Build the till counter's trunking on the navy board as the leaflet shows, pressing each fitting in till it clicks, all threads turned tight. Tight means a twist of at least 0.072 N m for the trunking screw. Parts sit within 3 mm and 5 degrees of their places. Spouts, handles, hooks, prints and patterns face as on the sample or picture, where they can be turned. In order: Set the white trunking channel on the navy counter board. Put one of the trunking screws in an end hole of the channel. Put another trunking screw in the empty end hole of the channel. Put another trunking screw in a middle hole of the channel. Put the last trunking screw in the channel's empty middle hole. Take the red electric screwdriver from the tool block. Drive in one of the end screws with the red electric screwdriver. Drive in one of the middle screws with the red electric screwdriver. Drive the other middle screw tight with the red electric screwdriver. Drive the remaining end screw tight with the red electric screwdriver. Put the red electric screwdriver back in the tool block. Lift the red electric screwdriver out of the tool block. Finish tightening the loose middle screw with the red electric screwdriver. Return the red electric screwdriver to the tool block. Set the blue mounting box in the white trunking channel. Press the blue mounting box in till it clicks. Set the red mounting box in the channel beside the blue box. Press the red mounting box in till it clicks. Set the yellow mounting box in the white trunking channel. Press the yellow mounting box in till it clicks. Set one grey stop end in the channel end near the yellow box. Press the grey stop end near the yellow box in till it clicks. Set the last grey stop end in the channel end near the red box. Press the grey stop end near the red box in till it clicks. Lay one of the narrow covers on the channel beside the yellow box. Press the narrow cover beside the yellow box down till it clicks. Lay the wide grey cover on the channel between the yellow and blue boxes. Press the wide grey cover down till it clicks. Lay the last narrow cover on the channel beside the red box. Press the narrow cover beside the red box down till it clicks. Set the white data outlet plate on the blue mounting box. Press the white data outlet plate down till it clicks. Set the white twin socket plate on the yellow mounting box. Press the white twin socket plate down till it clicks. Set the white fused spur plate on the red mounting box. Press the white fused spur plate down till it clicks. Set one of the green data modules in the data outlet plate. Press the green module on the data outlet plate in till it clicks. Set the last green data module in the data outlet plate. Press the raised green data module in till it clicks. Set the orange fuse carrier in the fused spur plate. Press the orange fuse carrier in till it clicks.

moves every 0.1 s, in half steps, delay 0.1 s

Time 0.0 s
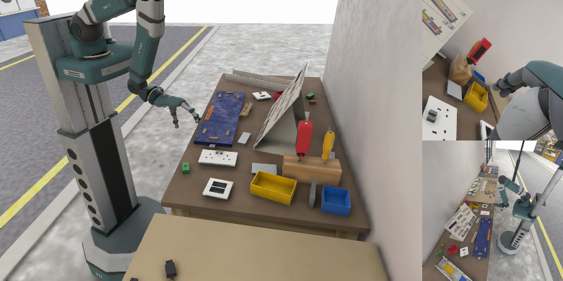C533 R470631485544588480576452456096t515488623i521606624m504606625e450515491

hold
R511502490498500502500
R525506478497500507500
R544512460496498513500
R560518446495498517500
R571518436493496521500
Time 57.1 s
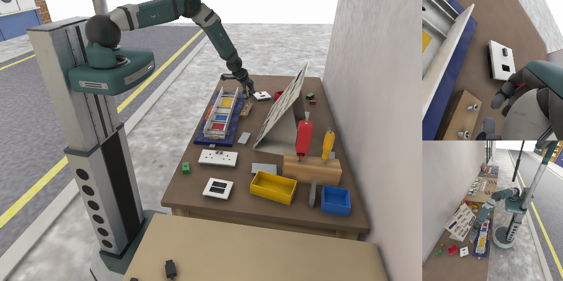C533 R544658592516596477556510582008t517531606i518563608m506544574e475536546

R502498501490510523500
R503498500491508518500
R501500498495506514500
R502498501496504509500
hold
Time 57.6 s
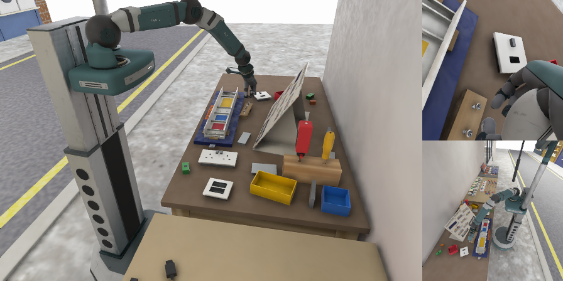C533 R544657591495595469559528576008t517531606i518563608m506544574e476542546

R500500500499502502500
hold
hold
hold
B502500496
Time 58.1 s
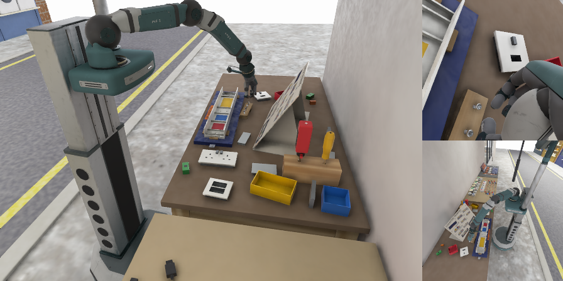C533 R544657592492595468560530574008t517531606i518563608m506544574e476544546

B503500492
B503500493
hold
hold
R496498502
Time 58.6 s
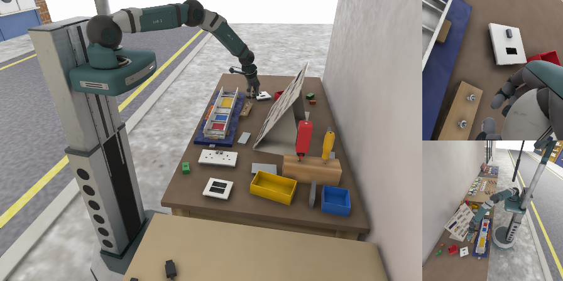C533 R546657589492595468561530574008t517531606i518563608m506544574e478544544

R490500510500498500500
R485500521500496500500
R487498518500496500500
hold
hold
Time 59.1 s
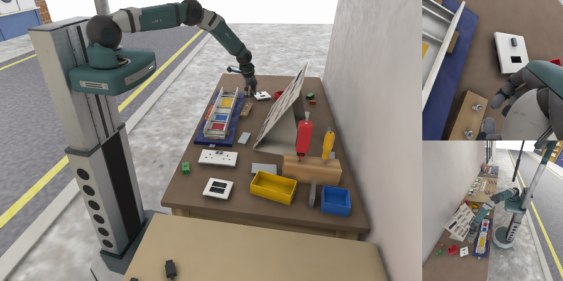C533 R544657592492595468559530575008t517531606i518563608m506544574e477543546

hold
hold
R498500499502498494500
R498500499505494489500
R498500496508490481500
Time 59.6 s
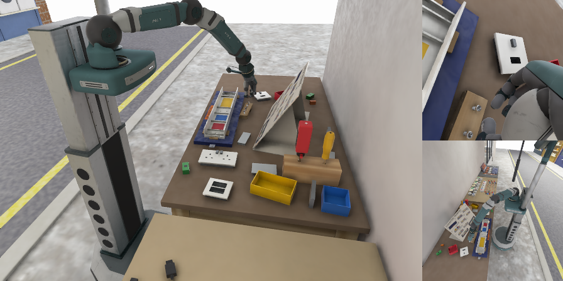C533 R544657592495595469559527576008t517531606i518563608m506544574e477542546

R497502498509488477500
R495500496510488475500
R496500495509490474500
R498500496509490477500
R497502498507492480500
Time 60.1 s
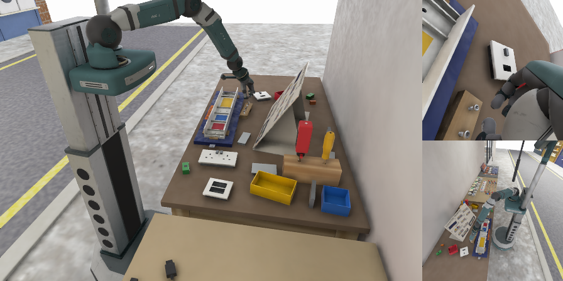C533 R544657591519596478555509583008t517531606i518563608m506544574e476535546

R497502498505494486500
R498500499503496490500
R500500500502498494500
hold
hold
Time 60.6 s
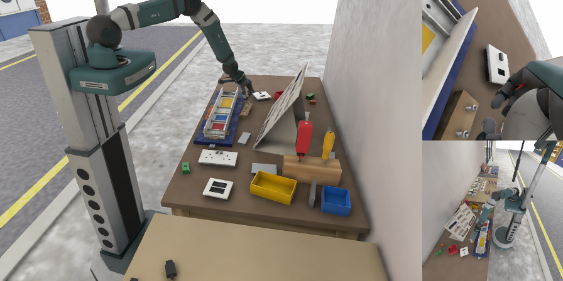C533 R544657591529594482552500586008t517531606i518563608m506544574e475534546

hold
R501500498498502506500
R503500500496504512500
R502498501494508518500
R503498502492510524500
R504498501491512526500
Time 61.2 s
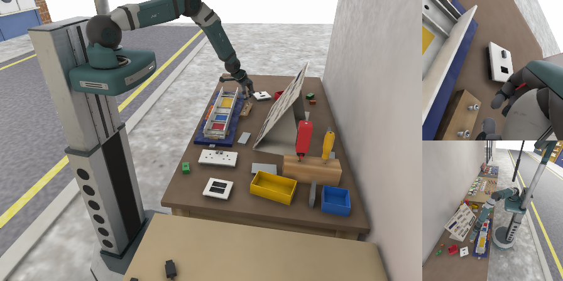C533 R544658591521595479554507584008t517531606i518563608m506544574e476535546

R504498501491512526500
R502498501491510523500
R502498501492508519500
R502500501495506514500
R501500498496506509500
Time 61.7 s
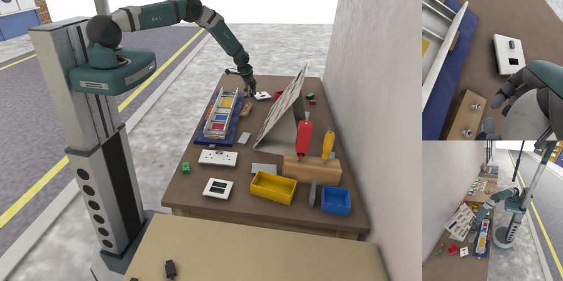C533 R544657591498595470559525577008t517531606i518563608m506544574e476541546

hold
R500500500
hold
hold
R500500500502498494500
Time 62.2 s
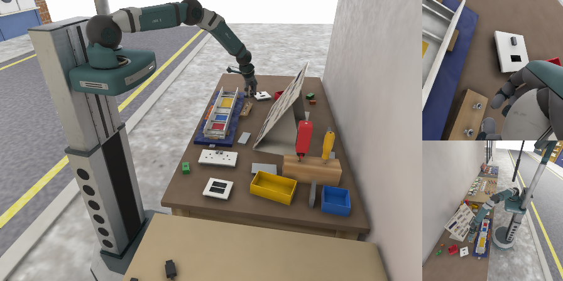C533 R544657591493595469559529575008t517531606i518563608m506544574e477543546

R498500499505494489500
R497498498507490483500
R497500498509488477500
R496500499510488475500
R496500499509488474500
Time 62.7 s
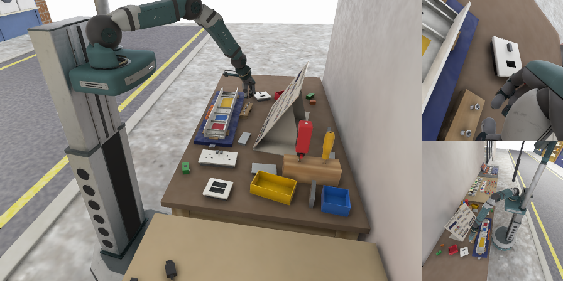C533 R544658591509596474557516581008t517531606i518563608m506544574e476538546

R497500498509490477500
R497500498507492480500
R497500498505494486500
R498502499503496490500
R500500500502498494500
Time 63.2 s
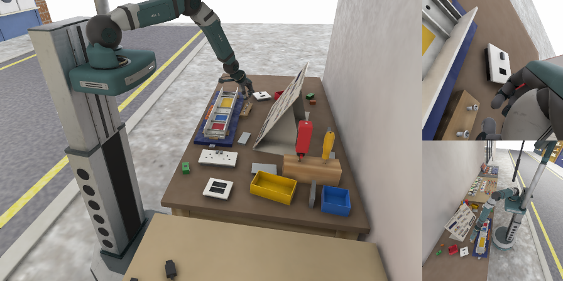C533 R544657591528594482552501585008t517531606i518563608m506544574e475534546

hold
hold
hold
R500500500498502506500
R502500501496506512500
R503500500493508520500
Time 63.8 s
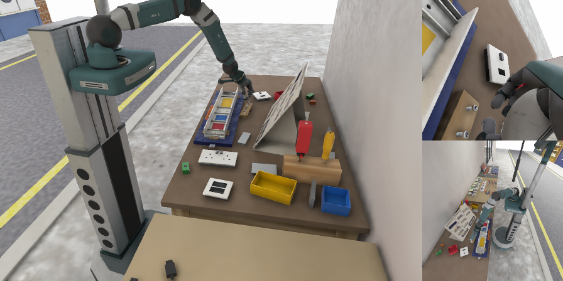C533 R544657591528594482552501585008t517531606i518563608m506544574e475534546

R503498500492510524500
R503498500491510523500
R502498501493508520500
R502498501494506515500
R502498501496506512500
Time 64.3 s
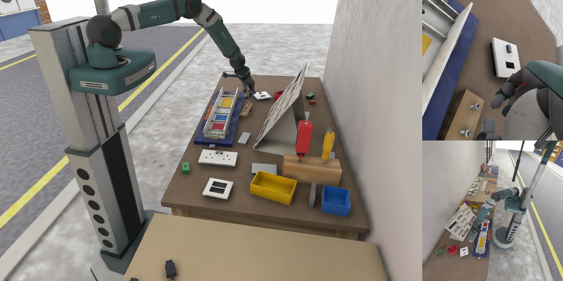C533 R544657591508596474557517580008t517531606i518563608m506544574e476537546

hold
hold
hold
R498500499502496494500
R498502499504494488500
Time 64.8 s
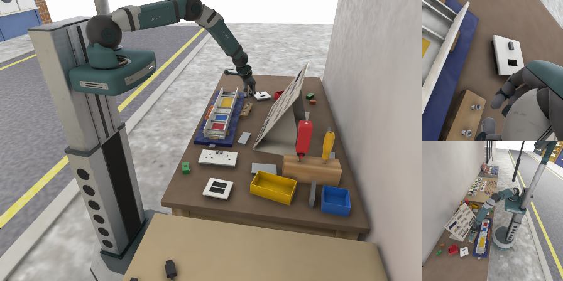C533 R544657591502596472558522578008t517531606i518563608m506544574e476539546

R498502499507492480500
R498500499509490477500
R497500498509490477500
R497500498507492480500
R498500499504494484500
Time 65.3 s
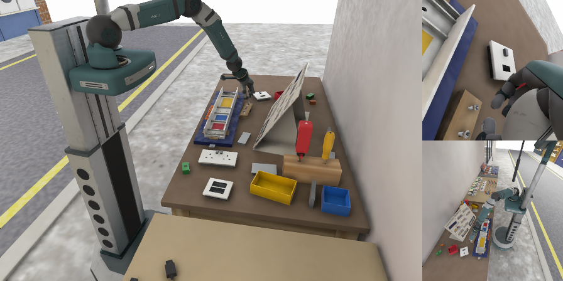C533 R544657591520596479555507584008t517531606i518563608m506544574e476535546

R498500499504496488500
hold
hold
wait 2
B500500499
hold
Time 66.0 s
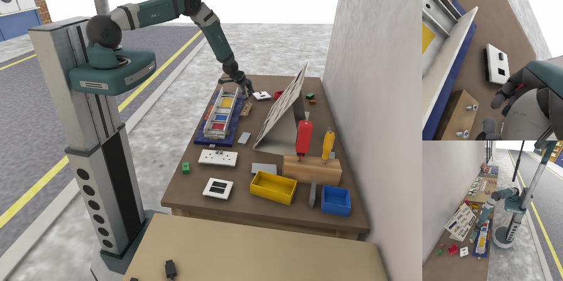C533 R544657591529594482552500585008t517531606i518563608m506544574e475534546

hold
hold
R501508508
R503518517500498500500
R502524518
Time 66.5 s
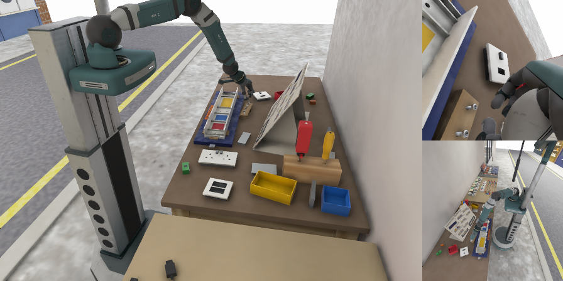C533 R545658592529594482552500585008t517531606i518563608m506544574e475535546

R501524516500498500500
R501522508
R499518502
R498510499
hold
